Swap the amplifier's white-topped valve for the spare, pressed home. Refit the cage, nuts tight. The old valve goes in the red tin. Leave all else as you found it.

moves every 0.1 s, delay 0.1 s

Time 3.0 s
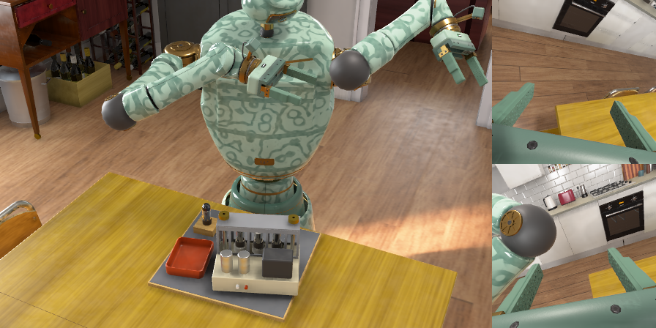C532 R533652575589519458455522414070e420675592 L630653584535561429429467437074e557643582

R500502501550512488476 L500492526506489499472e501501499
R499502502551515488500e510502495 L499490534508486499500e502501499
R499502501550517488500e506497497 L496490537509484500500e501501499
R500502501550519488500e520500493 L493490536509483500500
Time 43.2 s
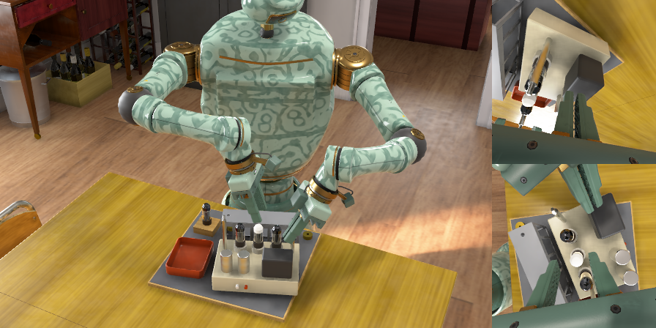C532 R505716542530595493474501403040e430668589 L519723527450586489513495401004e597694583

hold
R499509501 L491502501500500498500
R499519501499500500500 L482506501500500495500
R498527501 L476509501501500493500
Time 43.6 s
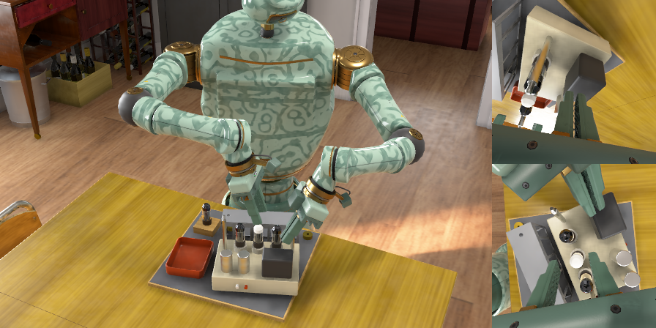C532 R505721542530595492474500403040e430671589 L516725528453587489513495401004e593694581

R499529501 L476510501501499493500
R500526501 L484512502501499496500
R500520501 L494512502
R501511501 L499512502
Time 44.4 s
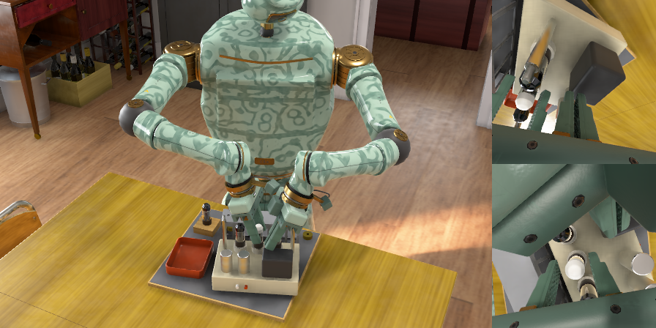C532 R505733543530595491474499403040e430678589 L509728528457590488513493401003e586694580

hold
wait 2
R500498501
R500494501501500500500
R500490501
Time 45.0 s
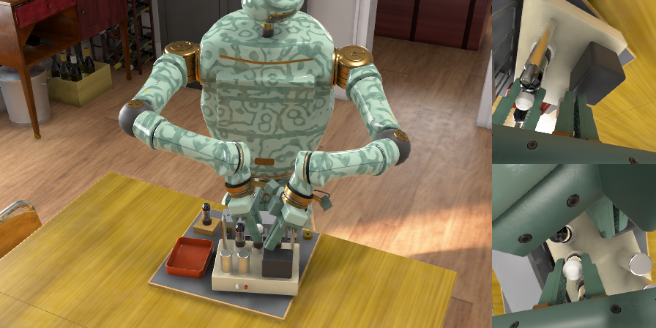C532 R505733542530595491474499403021e429678589 L509728528457590488513494401004e586694580

R500485501
R500481501
R500479501
R500493499
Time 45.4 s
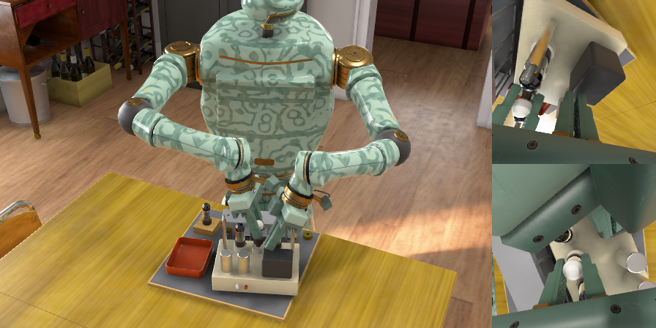C532 R505728543530595491474499403021e429675589 L509728528457590488513493401003e586694580

hold
R500499499
hold
hold
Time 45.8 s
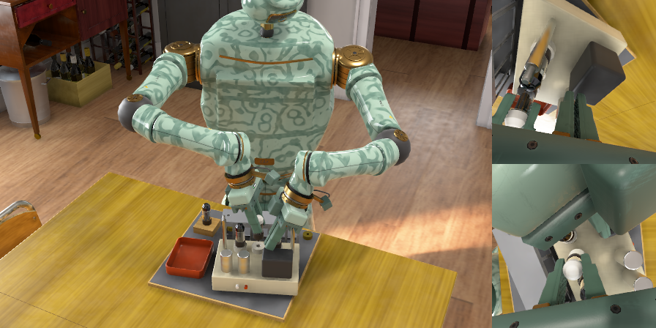C532 R505726543530595491474499403021e429674589 L509728528457590488513493401003e586694580

hold
R500501498
R499502497
R499502497
hold
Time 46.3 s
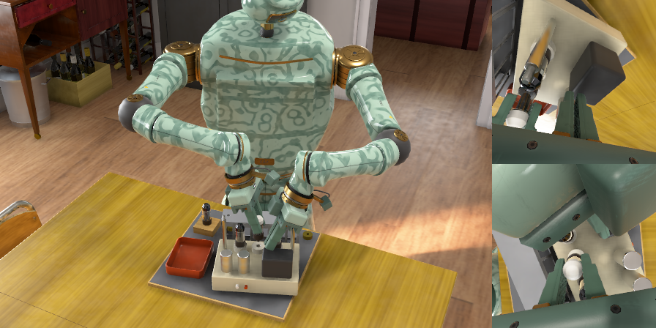C532 R505727542530595491474499403021e429674589 L509728528457590488513493401003e586694580

hold
R500491498499503499500
R499481495498506497500
R495471488497509495500 L500512502502501498500
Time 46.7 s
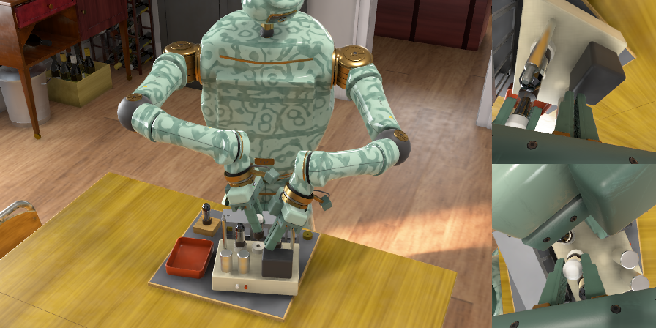C532 R505722541531594488470498405021e428673589 L509728528457590488513493401003e586694580

R490466482497512494500 L499505501503502497500
R483469481496514493500 L499496502
R477478485495515492500 L500486504501503499540
R469492494494515492500 L500472510501504498540
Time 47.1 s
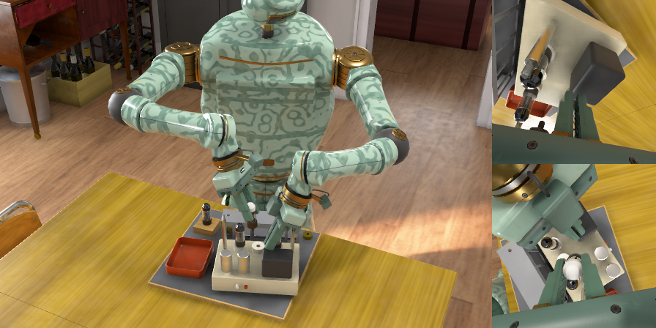C532 R498710534538590476451497413021e421670592 L509726528460591492510495401019e585691579

R463507503495515493500 L499466519501505497540
R459517507496515493500 L495475534501506497532
R459521509496514492500 L492489546501507497500
R462525509496513493500 L491498552502507497500
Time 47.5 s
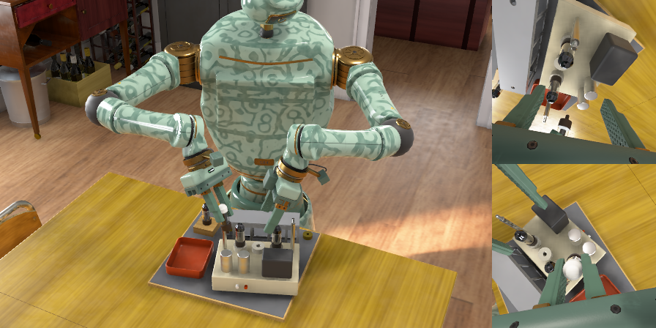C532 R480716536540583461432498427021e402678603 L507716542463593496502496400076e588685578

R467529507496512494500 L491503552502506497500
R474535505498507497500 L495516545502506497500
R482538504499502499500 L499527536502506497500
R489532502 L501528523502505498500
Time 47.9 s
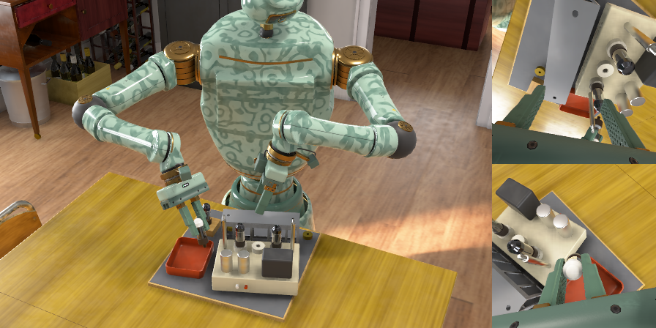C532 R469730538540579453424500435021e394687613 L504722561467595501493498400076e589689579

R494522502 L502521511501504499500
R497511501 L502512505501502499500
hold
hold
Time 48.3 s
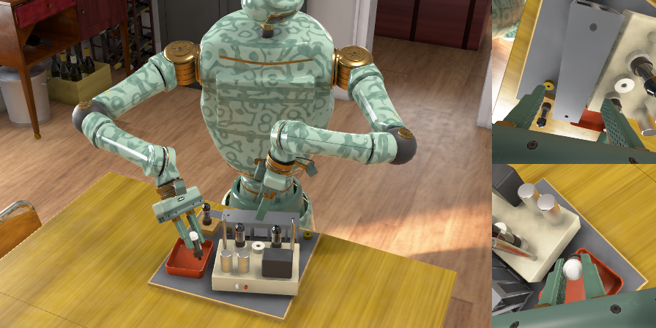C532 R467736538540579453424500435021e393690615 L505728564469595503489500401076e590692580

hold
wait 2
R501499502
hold
R500499502
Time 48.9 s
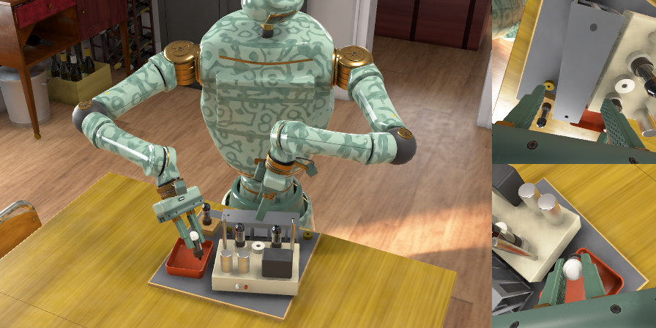C532 R467736538540579453424500435021e393690615 L505728564469595503489500401076e590692580

hold
hold
R499507500501500501509
R498515499502500501500
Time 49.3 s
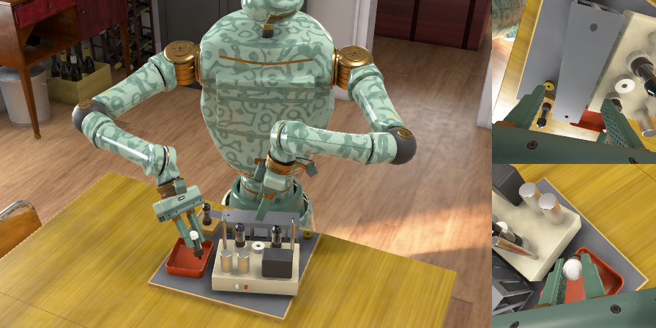C532 R467737538540579454424499435021e393690614 L505728564469595503489500401076e590692580

R498519500502500501500
R498519502502500501509
R496515506502501502500
R493511509502500502500
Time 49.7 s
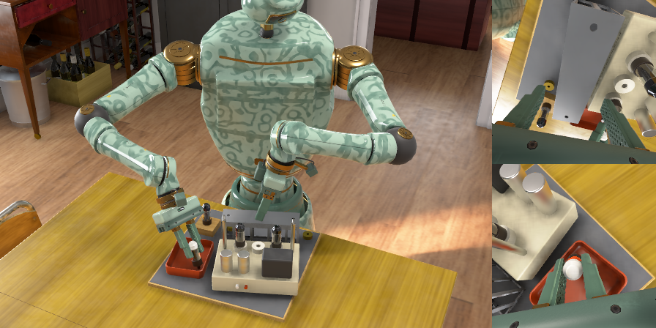C532 R466745539538581456424500435022e394693615 L505728564469595503489500401076e590692580

R492509510504500503509
R491511511506500505500
R493510509506500505500
R494510508506500505500
